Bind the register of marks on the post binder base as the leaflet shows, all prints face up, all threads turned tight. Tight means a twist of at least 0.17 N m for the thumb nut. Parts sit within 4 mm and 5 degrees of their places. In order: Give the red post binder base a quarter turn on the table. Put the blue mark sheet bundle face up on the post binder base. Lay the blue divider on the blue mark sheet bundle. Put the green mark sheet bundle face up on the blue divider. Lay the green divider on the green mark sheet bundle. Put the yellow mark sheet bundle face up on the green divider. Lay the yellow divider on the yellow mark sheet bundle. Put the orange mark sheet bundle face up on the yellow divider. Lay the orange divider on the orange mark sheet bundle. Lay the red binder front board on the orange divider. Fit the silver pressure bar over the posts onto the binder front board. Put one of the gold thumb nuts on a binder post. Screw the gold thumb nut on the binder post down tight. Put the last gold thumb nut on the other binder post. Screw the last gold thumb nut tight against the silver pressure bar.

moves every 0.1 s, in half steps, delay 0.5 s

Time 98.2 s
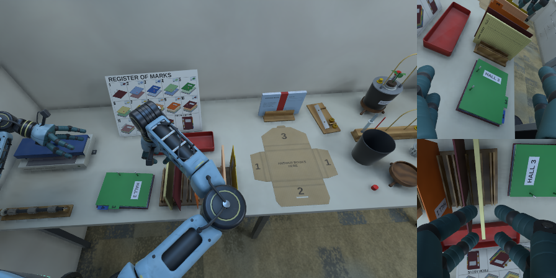C554 R455664349497600502400497500018t518482631i519517631m481517631r481483631e503620289 L372663368587549494519457412112t519566631i519434631m481434631r481566631e315660298

hold
R500502500
R500522498
R500546498
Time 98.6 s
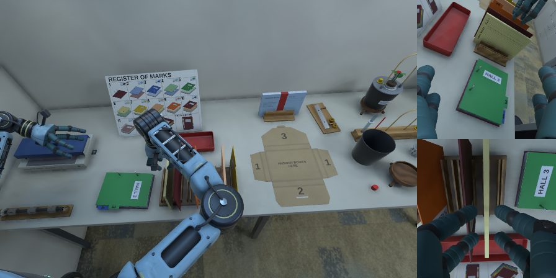C554 R455671349500600500400500498018t518483631i519517631m481517631r481483631e503621289 L372663368587549494519457412112t519566631i519434631m481434631r481566631e315660298

R500558498
R498558498
R498550498
R499542496
R500528498
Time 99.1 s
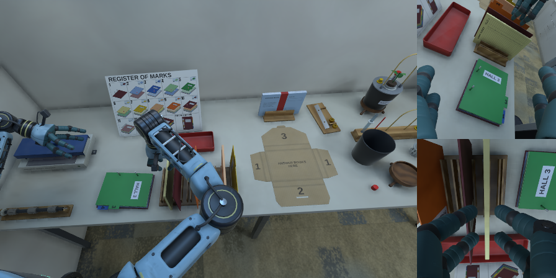C554 R456674349500600500400500498018t518483631i519517631m481517631r481483631e503622289 L372663368587549494519457412112t519566631i519434631m481434631r481566631e315660298

hold
hold
Rt500505500i500496500m500494500r500504500
R498498498
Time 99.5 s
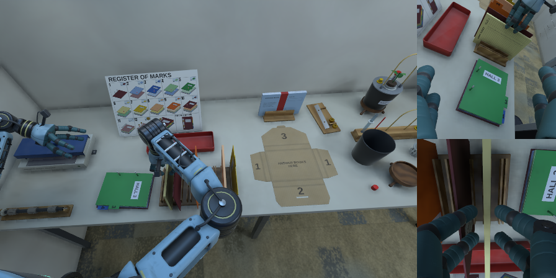C554 R455683349500600500400500498018t518483631i519517631m481517631r481483631e503626288 L372663368587549494519457412112t519566631i519434631m481434631r481566631e315660298

Rt500505500i500496500r500504500
Rt500505500i500496500m500494500r500504500
Rt500505500i500496500m500494500r500504500
Rt500505500i500496500m500494500r500504500
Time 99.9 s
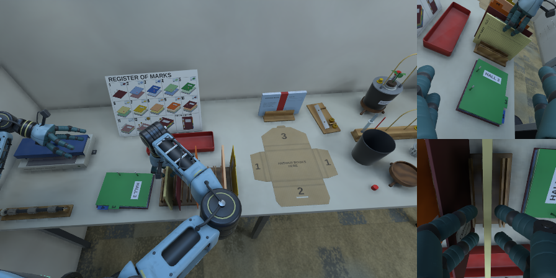C554 R456685349500600500400500498017t518483631i519516631m481517631r481483631e503627288 L372663368587549494519457412112t519566631i519434631m481434631r481566631e315660298

Rt500500499i500496500m500500499r500504500
Rt500507497i500491497m500488495r500509497
Rt500519490i500474485m500470482r500526485
Rt500530481i500461469m500458466r500539469
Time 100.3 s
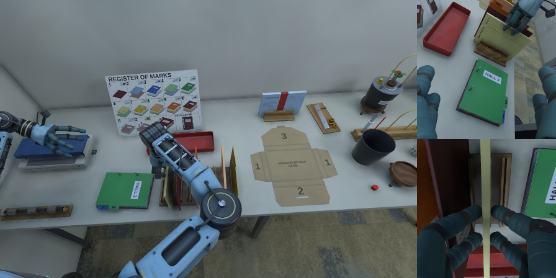C554 R455685349500600500400500498006t518489631i519511631m481511632r481488631e503627288 L372663368587549494519457412112t519566631i519434631m481434631r481566631e315660298

Rt500531478i500458464m500456461r500542464
Ri500459464
Rt500530479
hold
hold
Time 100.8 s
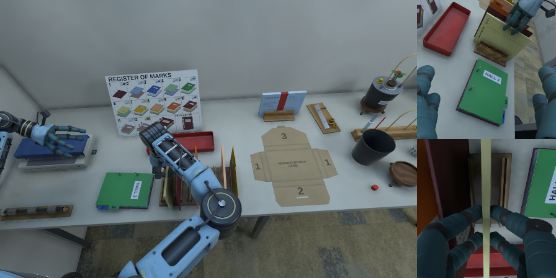C554 R455685349500600500400500498001t518492630i519509630m481508631r481491630e503627288 L372663368587549494519457412112t519566631i519434631m481434631r481566631e315660298

R500464498
R500430502502502500500
R500400520514502501500
R500388541527500499500e501460504
R500384561539500500500e498454508
R499382573545500499500e496456507
R500382580547500500500e494464509
R499382582549500500500
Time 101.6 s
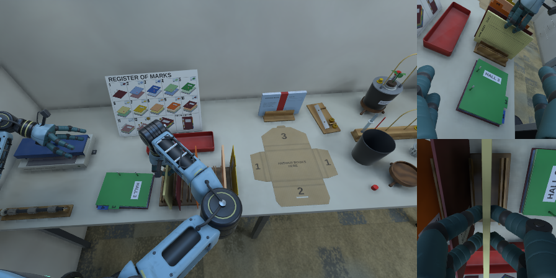C554 R456679350499600501400499498001t518492630i519509630m481508631r481491630e503624288 L372663368587549494519457412112t519566631i519434631m481434631r481566631e315660298

R500382580549502500500
R498386577549502500500
R490400567548504506500
R480420555545508511500
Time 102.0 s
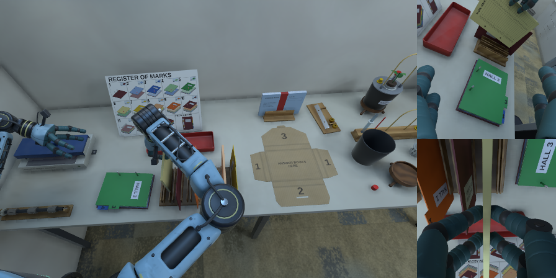C554 R455661360499598521400500498001t519492630i519509630m481508631r481491630e503617289 L372663368587549494519457412112t519566631i519434631m481434631r481566631e315660298

R467454530540514523500
R458486506532518531500t500529480r500541464
R449508487527520536500
R447518479524522540500
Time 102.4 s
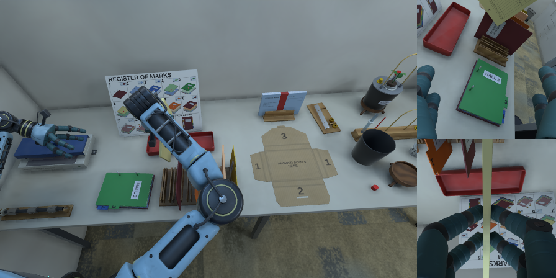C554 R455642374499589546400499499001t519492630i519509630m481508631r481491630e502613291 L372663368587549494519457412112t519566631i519434631m481434631r481566631e315660298

R445522478524522542500
R445522478522522541500
R443522478522520541500
R443522478522520541500
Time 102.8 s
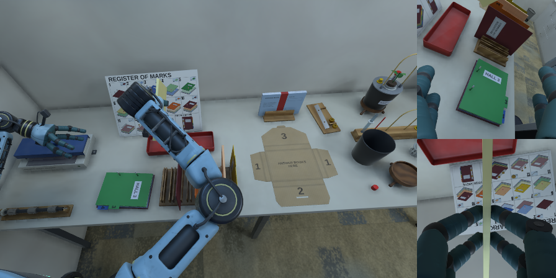C554 R450634380493577564401487505001t519492630i519509630m481508631r481491630e503615289 L372663368587549494519457412112t519566631i519434631m481434631r481566631e315660298

R443522478522520541500e499534496
R443522478522520541500
R443522478522522541500
R443522478522522541500
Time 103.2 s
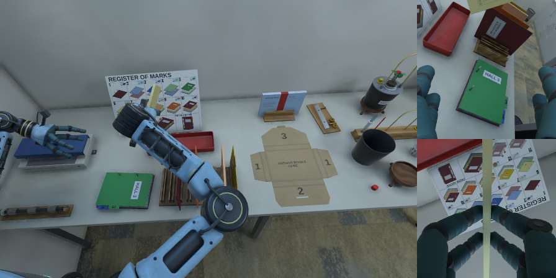C554 R441638377486565574408463515001t519492630i519509630m481508631r481491630e505621287 L372663368587549494519457412112t519566631i519434631m481434631r481566631e315660298

R444524476524522542500
R444528474524522542500
R446538466524522540500t500528481i500459463
R448548456522522539500
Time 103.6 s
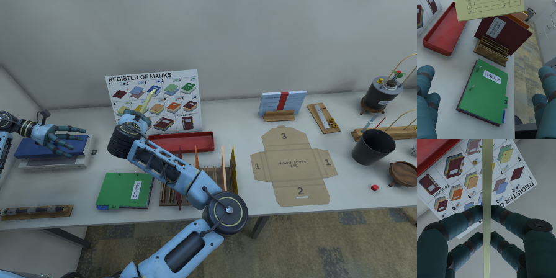C554 R432642374482552583421442519001t519492630i519509630m481508631r481491630e505627286 L372663368587549494519457412112t519566631i519434631m481434631r481566631e315660298

R449564440522522539500
R452578427522522539500e459590479
R457588413523520537500e460592467
R460596406521518535500e460588459
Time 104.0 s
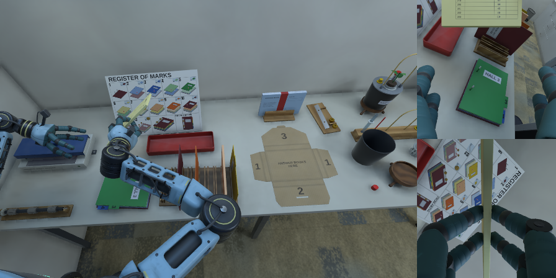C554 R423646371483537591440423520001t519492630i519509630m481508631r481491630e500637288 L372663368587549494519457412112t519566631i519434631m481434631r481566631e315660298

R465600403520518533500e457586452
R467602403518518530500e453582451
R467602403518518530500e447576450
R467602403518516530500e443570449
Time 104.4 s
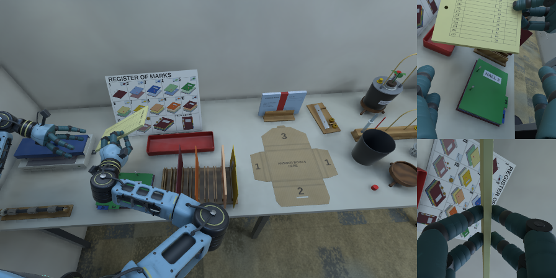C554 R415657362488523596460410517001t519492630i519509630m481508631r481491630e494651285 L372663368587549494519457412112t519566631i519434631m481434631r481566631e315660298

R469600406518516530500e441562449
R471600414515514526500e440556453
R479596436512510519500e448542463
R488588459508506512500
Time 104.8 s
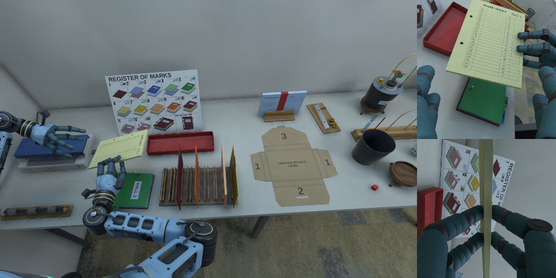C554 R410673346495512599479403511001t519492630i519509630m481508631r481492630e486665277 L372663368587549494519457412112t519566631i519434631m481434631r481566631e315660298

R494562480
R500534492
Rt500528482i500458462
hold
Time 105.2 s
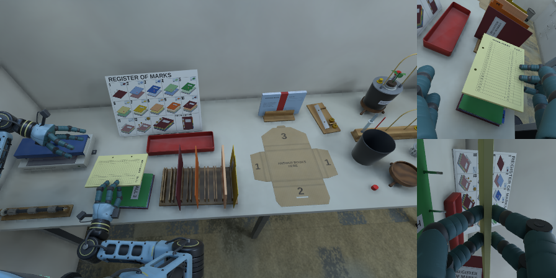C554 R405690332503503600496400503001t519492630i519509630m481508631r481492630e477675269 L372663368587549494519457412112t519566631i519434631m481434631r481566631e315660298

hold
hold
R502504498
R502512498500502498500
